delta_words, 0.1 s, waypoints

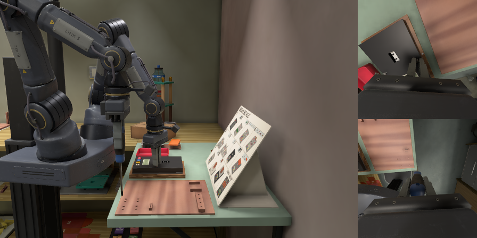R -161 216 764, 0 100 0, 3 0 -100, 33. L -85 388 1087, 3 100 3, -47 4 -88, 8. Base. Camera 443, 0 19 98, 100 -1 0

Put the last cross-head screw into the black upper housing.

R right 0 close 33 L down 6 near 1 close 8 B500500500
